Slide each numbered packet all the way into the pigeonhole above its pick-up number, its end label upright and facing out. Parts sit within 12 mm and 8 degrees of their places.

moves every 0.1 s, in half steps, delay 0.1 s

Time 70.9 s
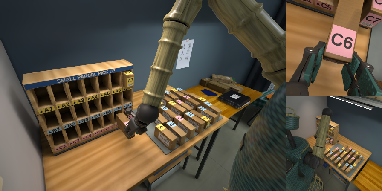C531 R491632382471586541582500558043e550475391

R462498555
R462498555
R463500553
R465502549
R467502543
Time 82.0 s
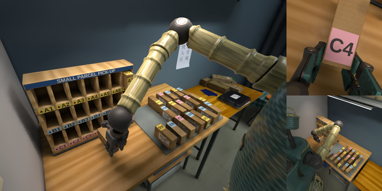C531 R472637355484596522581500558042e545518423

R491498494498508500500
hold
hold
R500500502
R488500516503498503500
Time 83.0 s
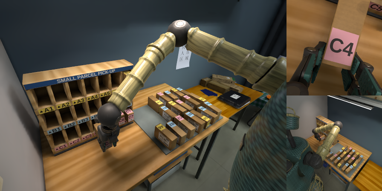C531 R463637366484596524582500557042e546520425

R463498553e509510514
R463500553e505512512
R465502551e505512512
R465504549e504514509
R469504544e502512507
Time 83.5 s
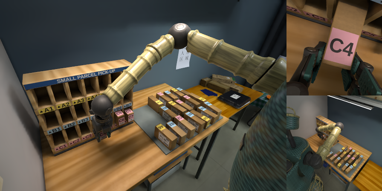C531 R453637380484596524582500557042e548524428

R475502537e501510504
R487502521e501508504
R496502507e500506502
Re500500500
hold
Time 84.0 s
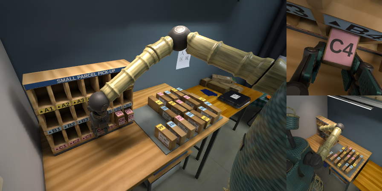C531 R450638385484596524582500557043e548525429

R500500498500500500506
hold
hold
R500500500
R503500497
R513500481
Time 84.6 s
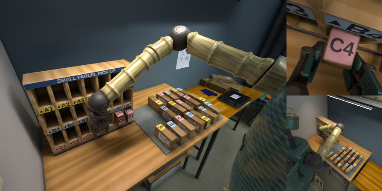C531 R450638385484596524582500557049e548525429

R526500461
R538498445e496486491
R545498441500498500500e499484494
R555496462500486500500e514482510
R563494493502470500510e536478531
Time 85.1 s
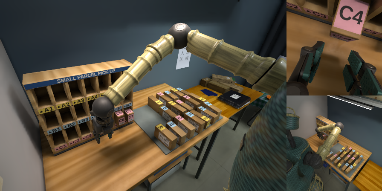C531 R460638373482595524579500561049e548521428

R579492523502456500500e564472557
R589492540500446500500e584472570
R591490551500442502500e600474578
R590490555500440502500e609478576
R587488558500440500500e616480573
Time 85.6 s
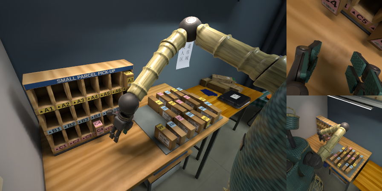C531 R483635384471595513541500591059e571514446

R584490560500440500500e618482566
R582490561500440500500e620482558
R581490563500442500500e622484550
R575490563500444500500e618482541
R569490564500444500500e597460517
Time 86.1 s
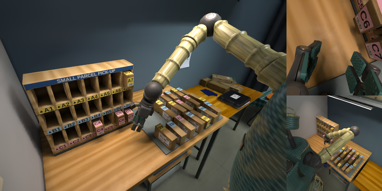C531 R503633399467594498493499600059e603509461

R559492562500448500500e581460507
R551490560500452500500e585488516
R547490561500454498500e588518526
R542492566500454498500e586536527
R535494566500454498500e580544526
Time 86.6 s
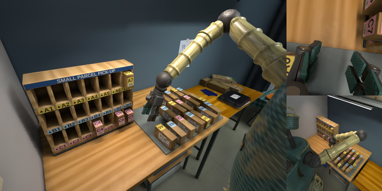C531 R519630417472594482445499584059e627509466

R534494572501452496500e574550524
R530492581503448497500
R524490594504444499500
R516492603505442497500
R513492606505442497500e515530508
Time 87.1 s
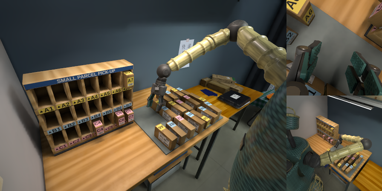C531 R527628438483595474415499553059e642520471

R511492608505442497500e504528507
R517494607504442499500e497522505
R522494604504440499500e493518504
R525494603504438499500e495516503
R527494601504440501500e493512502
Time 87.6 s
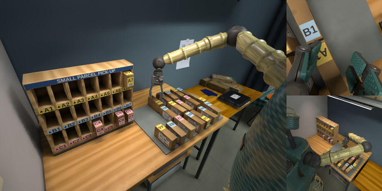C531 R532626467500596472400500501059e643527472

R529494602504440501500e491510502
R527494599504442501500e483508502
R522496588504448499500e481508502
R516496570504458499500
R508498543502474499500
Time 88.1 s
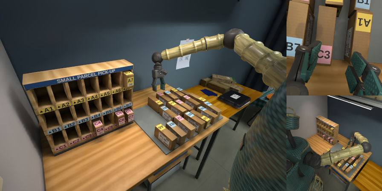C531 R539625493512596476413499451059e640529473

R502498519502488500500
hold
hold
hold
hold
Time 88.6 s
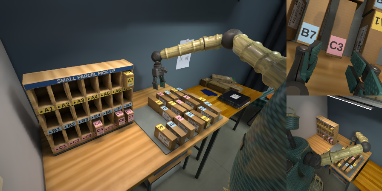C531 R540625497514597478417499444059e639529473

hold
R499498498
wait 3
R499512498
R497528495
R497542495500498498500
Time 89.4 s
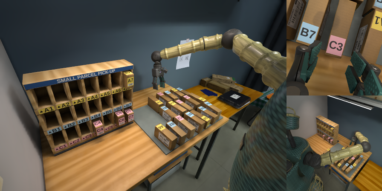C531 R539628496514597478417500444059e638530473

R499550498
R500552500e489526503
R502552499e495526503
R500544500e493522502
R500536498
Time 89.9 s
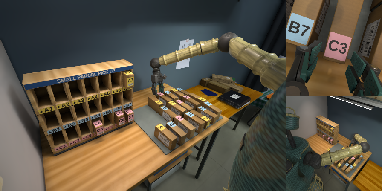C531 R539640496515596479418500443059e635536474

R499520498
hold
hold
R500498498500500500482
hold
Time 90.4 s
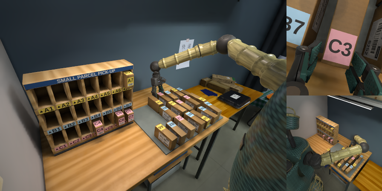C531 R539644496515597479418500443059e634537474

hold
hold
hold
hold
R498476500
R498450500
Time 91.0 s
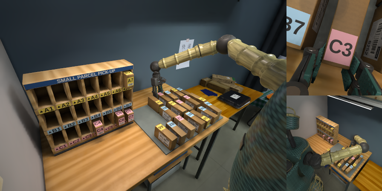C531 R539644496515596478418500443043e634537474

R499424498
R501410496500502500500e524466495
R498416491500506500500e524470495
R495432480502512500500e519476496
R483446453502526500500
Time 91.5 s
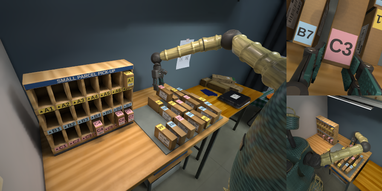C531 R539624495514597479416500446043e640528473

R474460422504542501500
R470470404506550501500
R467476397504554501500
R467484397502554500500e503478495
R467488397502556500500e495480495
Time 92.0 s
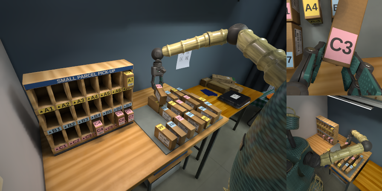C531 R532615473503598480401500485043e643520471

R465494397502556500500e485474492
R465498397500554500500e475472492
R466504395498554500500e469472491
R465512397498556501500e464472489
R465518397496556501500e455476489
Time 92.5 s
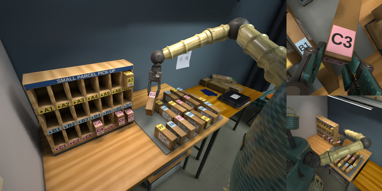C531 R523615445493598482407500536043e636512468

R467524399493554502500e449476488
R464530401493554504500e444476486
R464530403494554507500e435472480
R463530405494552507500e426470476
R463528407494550507500e419468470
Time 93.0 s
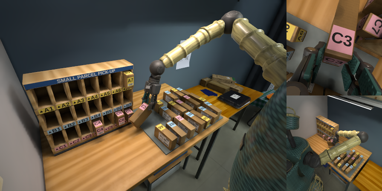C531 R513622419481597485437499577043e619504463

R463526413494546509500e413462460
R464524419496542509500e412464456
R465520424496540507500e412474456
R465516426497538505500e423502471
R465514424497538505500e429520479
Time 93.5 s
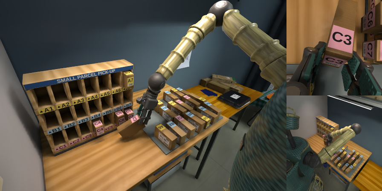C531 R503629397469595492473500596043e596497453

R460512418499542506500e420526474
R453510413501546506500e408530465
R448508407501550506500
R445506406499552506500
R441502414500552502500
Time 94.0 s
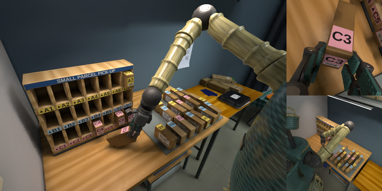C531 R490632371464593507520500598043e570505441

R436502417500552500500e397524424
R429502421498552500500e404528419
R423502426497554497500e411526417
R419498437495554495500e422532423
R416498447491552494500e434536433
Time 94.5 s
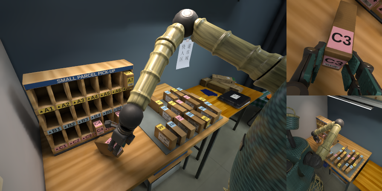C531 R470632351475594522565500576043e544512419

R426498464491542494500e452534451
R443500480493530496500e468530470
R469500492494516499500
R490500498
R498500501500500502500
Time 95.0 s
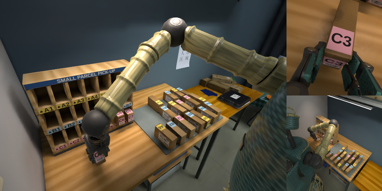C531 R458632345485596522582500557043e537518411

hold
R500500500
R502500500505498505500
R501500502512498511500
R502500500522496518500
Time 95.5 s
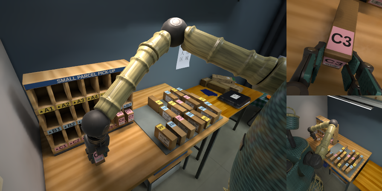C531 R458632346480595526582501558043e536515409

R503500497531496524500e478464437
R503502495537498527500
R501502494537500527500
R501500494530500522500e474488428
R501500496523500516500e480512462
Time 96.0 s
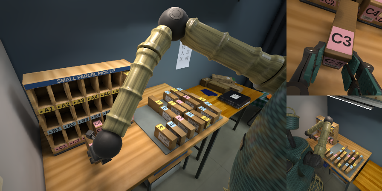C531 R458633345462578549580502559043e530508390

R502500499512502509500
hold
R500498498502500500500
hold
hold
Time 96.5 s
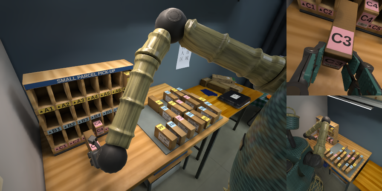C531 R459633344458572555581502559043e528510388

hold
R500500502
R501500502
hold
hold
